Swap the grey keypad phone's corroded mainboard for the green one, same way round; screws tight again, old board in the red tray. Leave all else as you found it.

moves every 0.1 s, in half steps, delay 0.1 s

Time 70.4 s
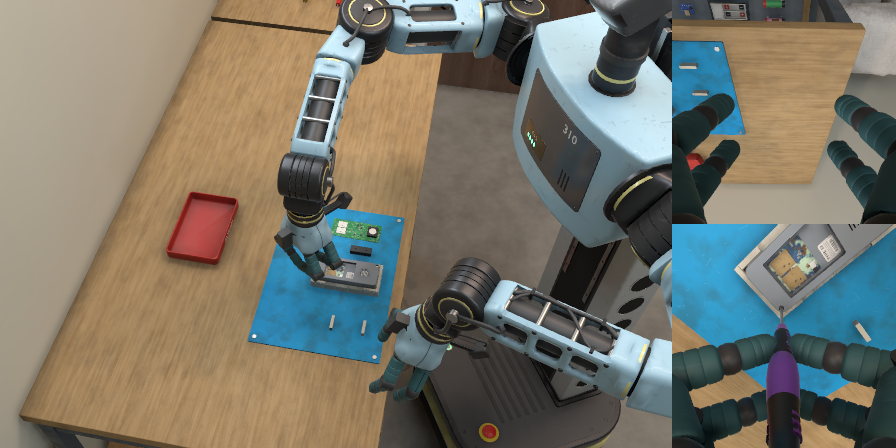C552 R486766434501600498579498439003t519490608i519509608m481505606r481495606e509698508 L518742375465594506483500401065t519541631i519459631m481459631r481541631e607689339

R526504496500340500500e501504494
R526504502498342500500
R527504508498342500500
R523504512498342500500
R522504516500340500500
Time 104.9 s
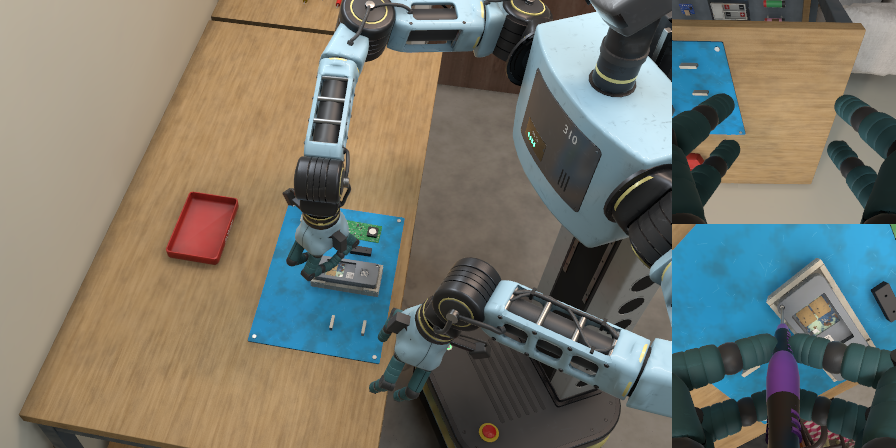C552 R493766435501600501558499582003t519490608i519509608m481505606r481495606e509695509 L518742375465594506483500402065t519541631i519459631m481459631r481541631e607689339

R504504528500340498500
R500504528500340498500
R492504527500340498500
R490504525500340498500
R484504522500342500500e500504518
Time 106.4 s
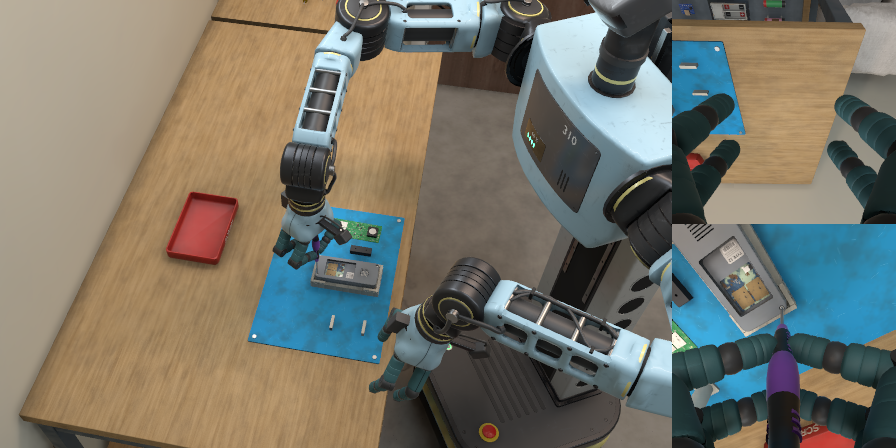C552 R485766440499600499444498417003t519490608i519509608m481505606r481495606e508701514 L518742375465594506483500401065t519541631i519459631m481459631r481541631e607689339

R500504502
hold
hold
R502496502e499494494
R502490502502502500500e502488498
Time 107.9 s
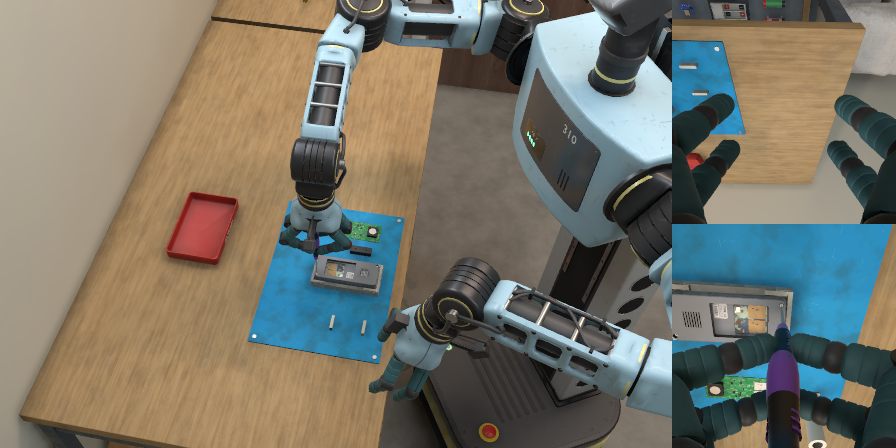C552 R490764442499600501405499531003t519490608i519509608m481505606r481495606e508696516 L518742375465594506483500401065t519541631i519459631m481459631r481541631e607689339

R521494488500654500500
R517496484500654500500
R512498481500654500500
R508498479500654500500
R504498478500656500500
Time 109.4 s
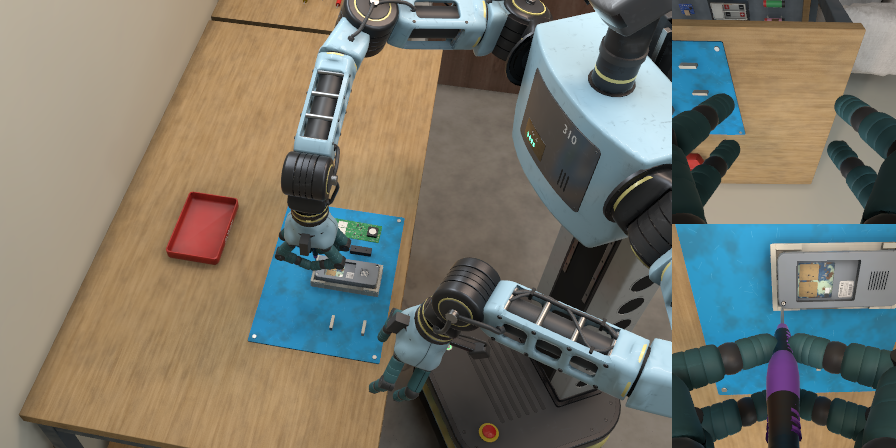C552 R487763434501600498592498461003t519490608i519509608m481505606r481495606e510691506 L518742375465594506483500401065t519541631i519459631m481459631r481541631e607689339

R483498518500656500500
R486498523500656500500
R490498523500648500500e505478506
R494500519500606500500
R499498512500560500500
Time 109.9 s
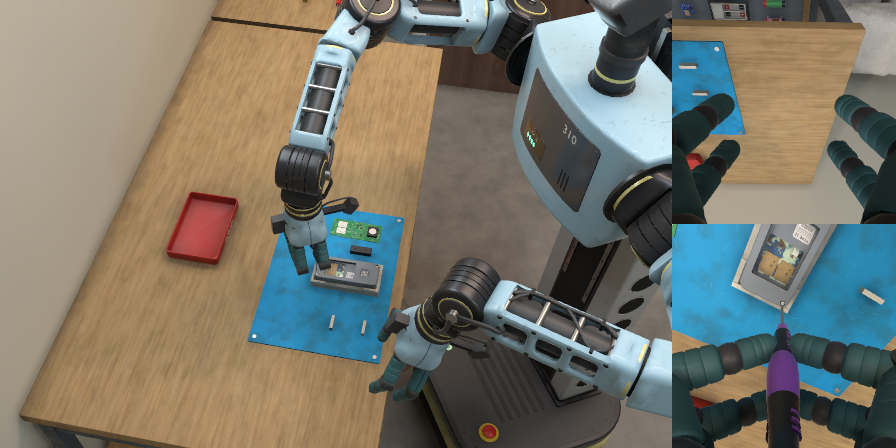C552 R484763437499600498515499401003t519490608i519509608m481505606r481495606e511688507 L518742375465594506483500401065t519541631i519459631m481459631r481541631e607689339

R501498506
hold
hold
hold
R502502504
R504508504
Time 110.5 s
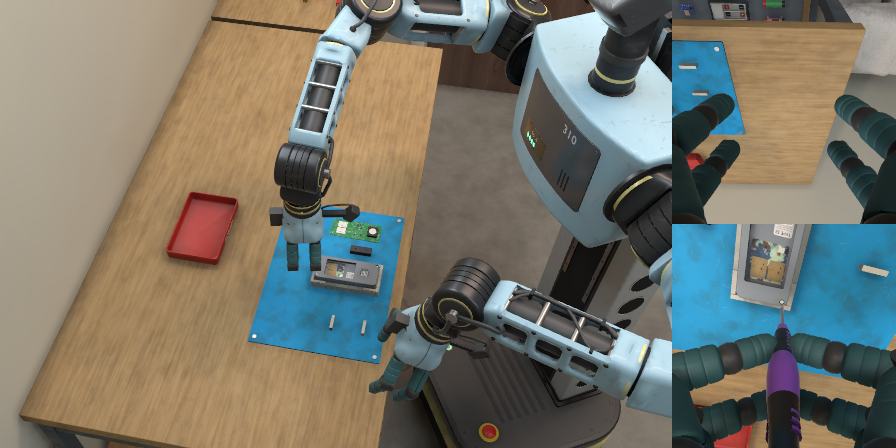C552 R484763438499600499505499400003t519490608i519509608m481505606r481495606e511687508 L518742375465594506483500401065t519541631i519459631m481459631r481541631e607689339

R504510504500502500500
R502510502
R502508502
R502506502
R502506502
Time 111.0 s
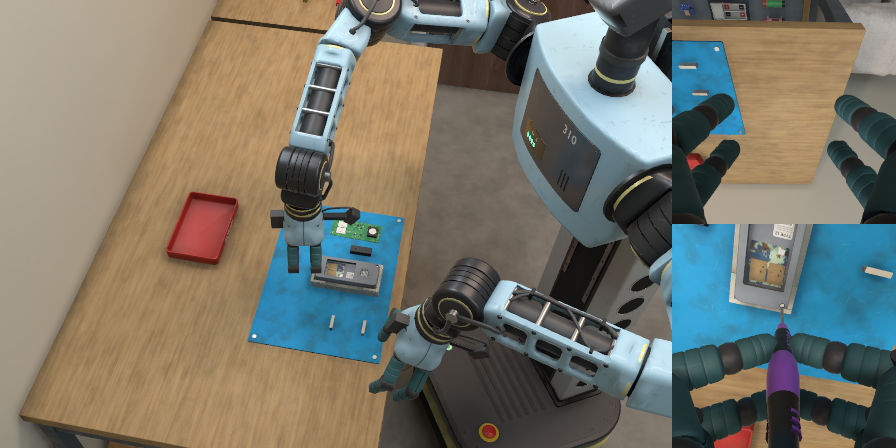C552 R484765438499600499504499400003t519490608i519509608m481505606r481495606e511688507 L518742375465594506483500401065t519541631i519459631m481459631r481541631e607689339

R502508502
hold
hold
hold
R504504496500454500500
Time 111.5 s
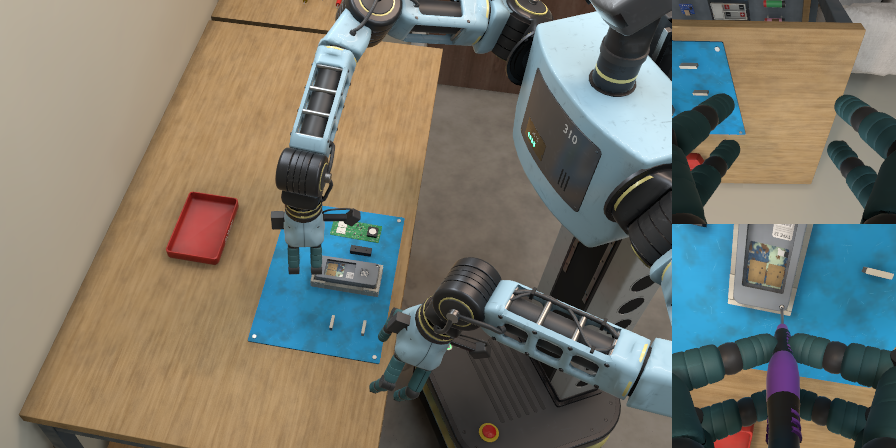C552 R484766438499600499504499400003t519490608i519509608m481505606r481495606e510688507 L518742375465594506483500401065t519541631i519459631m481459631r481541631e607689339

R505504490500408500500
R511504483498372500500
R513504483498358500500
R519504486498352500500
R521504490500352500500
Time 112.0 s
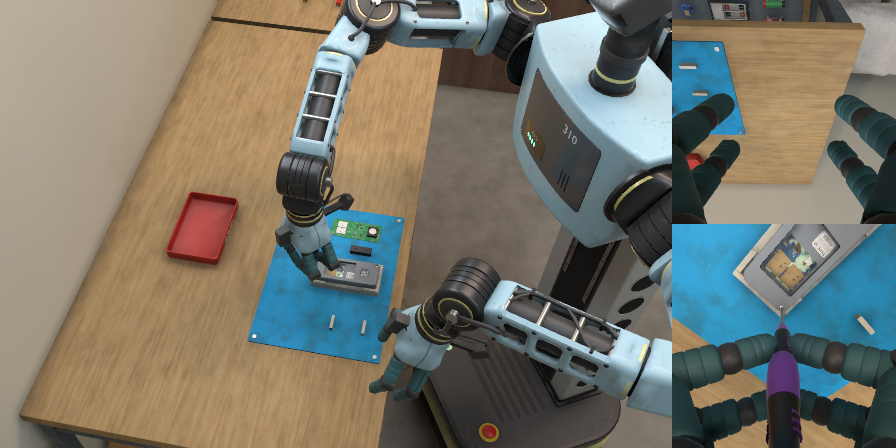C552 R486766434501600498573498431003t519490608i519509608m481505606r481495606e510692506 L518742375465594506483500401065t519541631i519459631m481459631r481541631e607689339

R524504494500352500500
R524504498500352500500
R524504502498350500500
R525504508498350500500
R523504512498352500500e497506512
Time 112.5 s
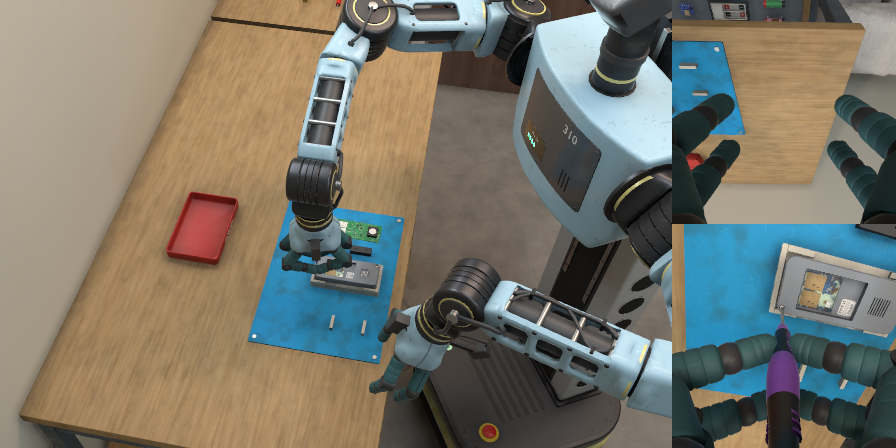C552 R490766434502600500596499526003t519490608i519509608m481505606r481495606e509694506 L518742375465594506483500401065t519541631i519459631m481459631r481541631e607689339

R520504516498352500500e497504514
R516504521500352500500
R514504523500352500500
R508504525500352500500
R504504526500352498500
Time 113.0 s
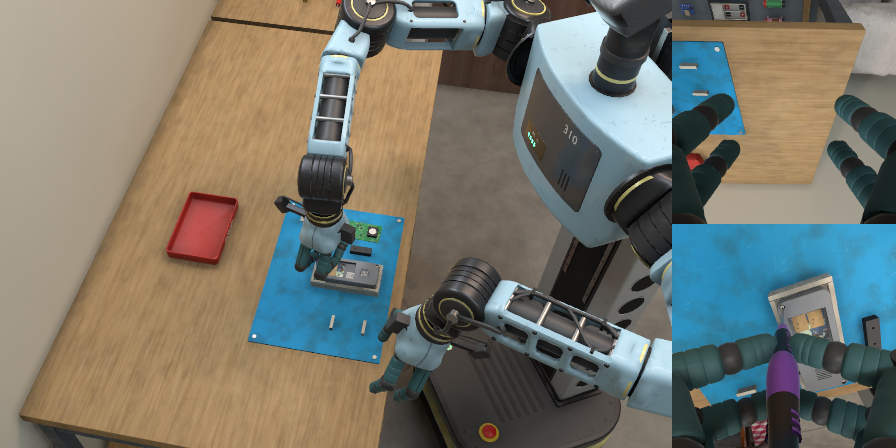C552 R494766437501600501528499596003t519490608i519509608m481505606r481495606e509695510 L518742375465594506483500401065t519541631i519459631m481459631r481541631e607689339

R498504526500350498500i501483484
R494504525500350498500
R490504523500350500500
R488504521500352500500e497508514
R484504520500352500500e499504514
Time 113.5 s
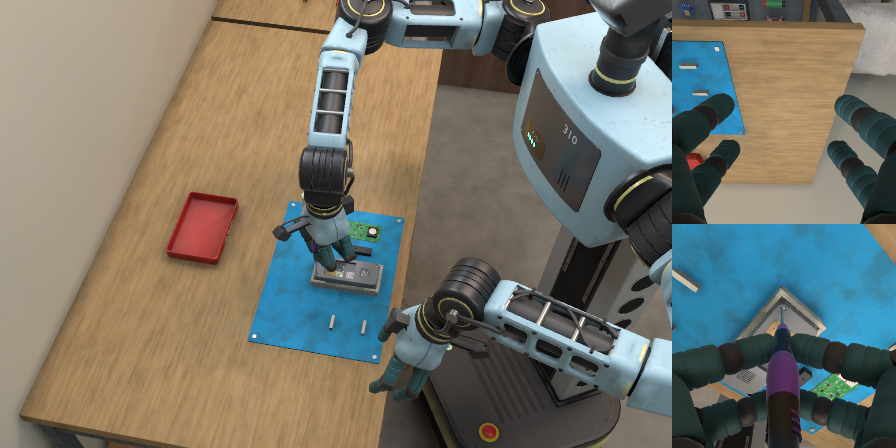C552 R492766441499600502432498574003t519490608i519509608m481505606r481495606e508697514 L518742375465594506483500402065t519541631i519459631m481459631r481541631e607689339

R481504516500352498500
R479504510500352498500
R478504506500352500500
R478504500500352500500
R480504496500360500500i501483485
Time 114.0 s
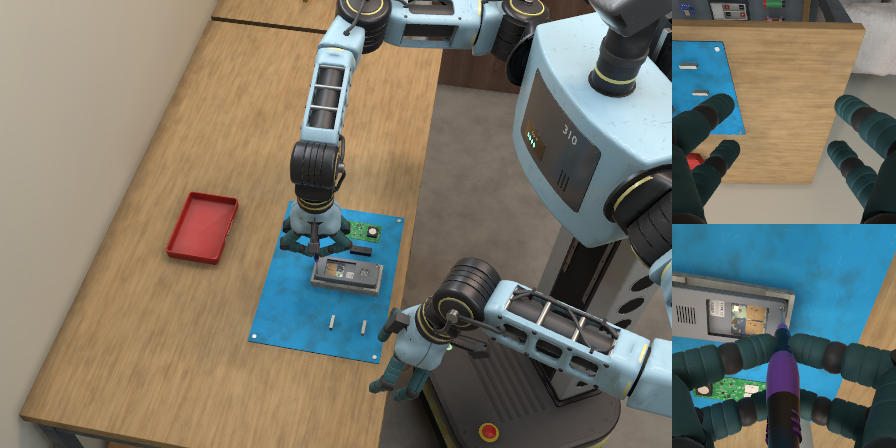C552 R488766442499600500402499481003t519490608i519509608m481505606r481495606e508698516 L518742375465594506483500401065t519541631i519459631m481459631r481541631e607689339

R486504497500396500500
R492504499
hold
hold
hold
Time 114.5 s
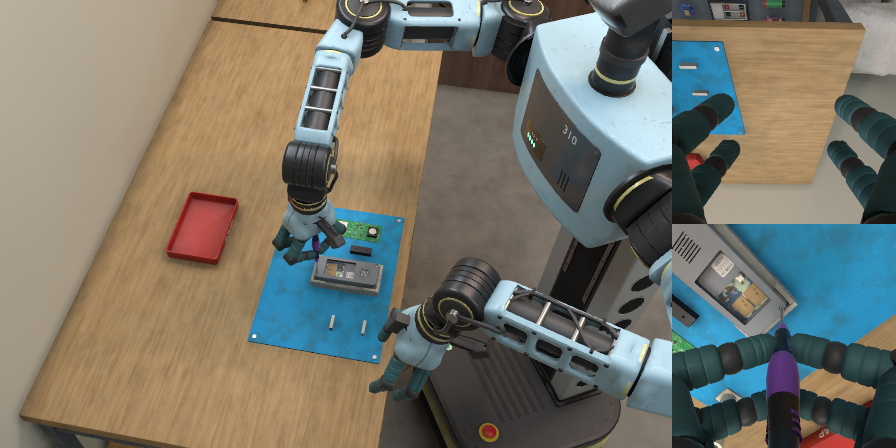C552 R486766442499600499420499440003t519490608i519509608m481505606r481495606e508700515 L518742375465594506483500401065t519541631i519459631m481459631r481541631e607689339

hold
Ri501483485
Ri501483485
R502502502i501483485
R502500502i501483485
R502498502i501483485
R504498504i501483485
R508498501i501483484
R510498501i501483484
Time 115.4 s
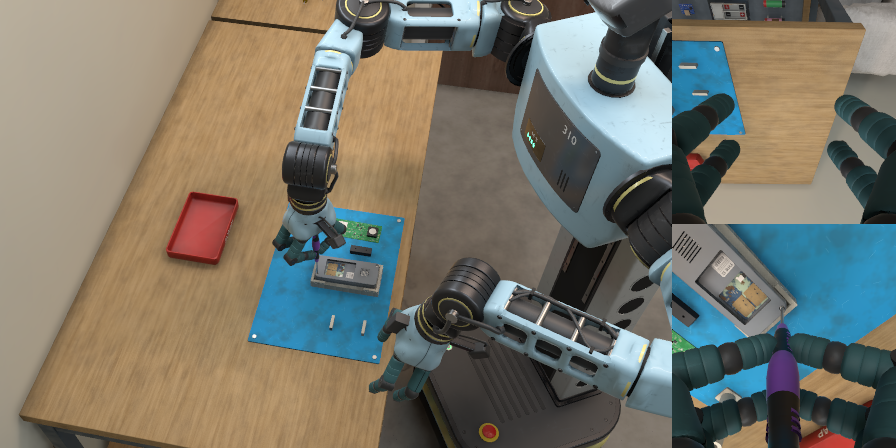C552 R486765442499600499420499440003t519490608i519509608m481505606r481495606e508699515 L518742375465594506483500402065t519541631i519459631m481459631r481541631e607689339

R512496501i501483484
R510494501i501483484
R508494501500506500500i501483484
R506494503500518500500i501483484
R509496505500546500500i501483484
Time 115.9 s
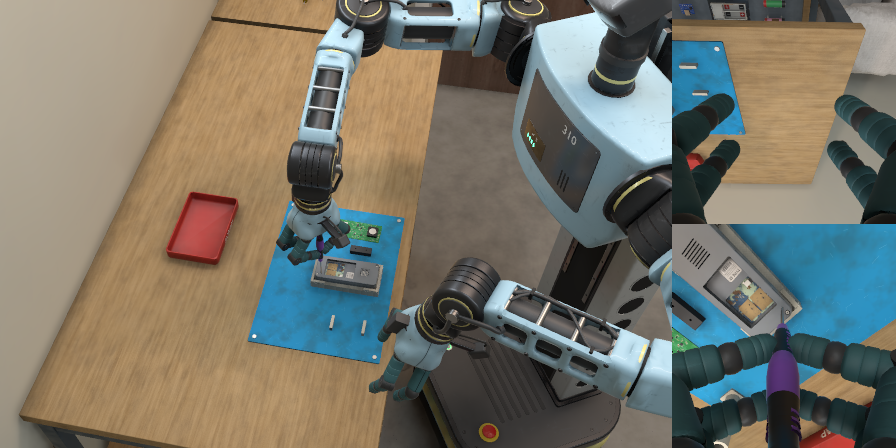C552 R488765441499600500419499441003t519490608i519509608m481505606r481495606e508699515 L518742375465594506483500401065t519541631i519459631m481459631r481541631e607689339

R513496509500586500500i501483484e500490500
R519496508500622500500i501483484e502482504
R523494506500644500500i501483484e502482498
R522494502502652500500i501483484
R522494496500656500500i501483484
